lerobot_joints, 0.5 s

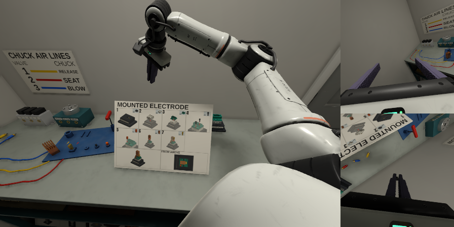R joints 117 51 -91 85 -100 91 -66, 603 -355 1207, 52 -16 -84, 85 18 49, 9. L joints 8 74 59 129 -111 94 7, 400 489 1341, 94 21 -27, 11 -93 -34, 128. Torso joints 387. Base. Head -42 34. Camera 136 -59 1375, 62 -55 -56, -67 -74 0
{"right_j1.pos": 117.5, "right_j2.pos": 50.7, "right_j3.pos": -90.9, "right_j4.pos": 85.3, "right_j5.pos": -99.8, "right_j6.pos": 90.8, "right_j7.pos": -65.8, "right_grip.pos": 7, "left_j1.pos": 8.2, "left_j2.pos": 73.7, "left_j3.pos": 59.5, "left_j4.pos": 129.2, "left_j5.pos": -110.7, "left_j6.pos": 93.5, "left_j7.pos": 7.3, "left_grip.pos": 100, "t1.pos": 387.2, "forward.pos": 0.0, "left.pos": 0.0, "turn_left.pos": 0.0, "pan.pos": -41.9, "tilt.pos": 34.0}

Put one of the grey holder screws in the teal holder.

{"right_j1.pos": 117.5, "right_j2.pos": 50.5, "right_j3.pos": -91.0, "right_j4.pos": 85.1, "right_j5.pos": -99.8, "right_j6.pos": 90.9, "right_j7.pos": -65.8, "right_grip.pos": 0, "left_j1.pos": 8.3, "left_j2.pos": 73.5, "left_j3.pos": 59.6, "left_j4.pos": 129.2, "left_j5.pos": -110.6, "left_j6.pos": 93.6, "left_j7.pos": 7.0, "left_grip.pos": 100, "t1.pos": 387.2, "forward.pos": 0.0, "left.pos": 0.0, "turn_left.pos": -11.3, "pan.pos": -41.8, "tilt.pos": 34.0}
